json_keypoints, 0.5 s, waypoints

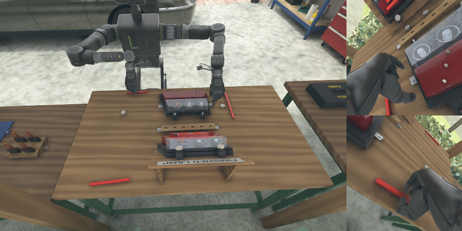R 451 -17 16, 0 0 -100, 100 6 0, 9, tips 17 29 106, 18 62 107, 6 43 74, -10 40 66, -21 39 59. L 573 463 48, 0 0 -100, -100 -1 0, 47, tips 15 -5 125, 15 -89 126, 6 -43 74, -10 -40 66, -21 -39 60. Base. Camera 1292 204 783, -63 2 -77, 3 100 -1
{"right": {"points": [450.2, -16.8, 136.0, 436.0, -18.3, 16.0, 465.0, -16.5, 16.0], "thumb": [17.2, 28.9, 105.9], "index": [18.1, 62.5, 106.6], "middle": [6.2, 43.4, 74.3], "ring": [-9.7, 40.0, 65.8], "little": [-21.3, 38.9, 59.5]}, "left": {"points": [573.4, 463.5, 167.9, 539.8, 462.9, 48.0, 606.6, 463.5, 47.9], "thumb": [15.1, -4.6, 124.6], "index": [15.1, -89.2, 125.8], "middle": [5.9, -43.5, 74.0], "ring": [-9.6, -39.9, 66.1], "little": [-21.0, -39.3, 59.7]}, "base": [0.0, 0.0, 0.000]}

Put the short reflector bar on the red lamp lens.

{"right": {"points": [448.8, -17.9, 124.7, 433.3, -18.0, 4.7, 464.5, -16.4, 4.7], "thumb": [17.1, 28.1, 106.2], "index": [17.0, 65.4, 107.1], "middle": [6.3, 43.5, 75.0], "ring": [-9.8, 39.5, 65.9], "little": [-21.0, 38.3, 59.5]}, "left": {"points": [573.1, 463.3, 168.3, 539.7, 462.8, 48.3, 606.4, 463.3, 48.3], "thumb": [15.3, -4.6, 124.6], "index": [15.1, -89.4, 125.8], "middle": [5.7, -43.5, 74.1], "ring": [-9.7, -39.9, 65.9], "little": [-20.7, -39.3, 59.7]}}
